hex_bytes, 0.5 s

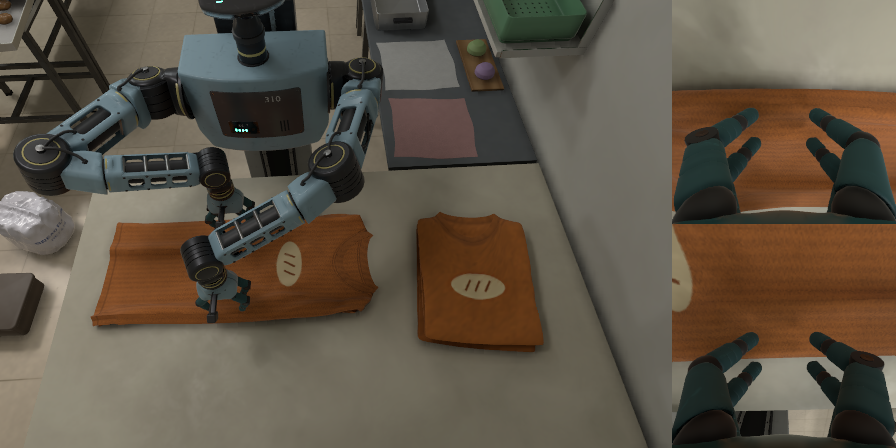R -264 961 584, 0 100 0, -100 0 -5, 52, tips 19 -34 131, 19 34 131, -19 34 131, -19 -34 131. L -252 961 367, 1 100 1, -100 1 -5, 52, tips 19 34 131, 19 -34 131, -19 -34 131, -19 34 131. Base. Camera 1023, 0 86 51, 100 0 0

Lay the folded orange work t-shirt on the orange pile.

80C80794A81980A7E487880080080080080080080080080080080080081680B94E800800800888800800800800800800800800800800800800800800800
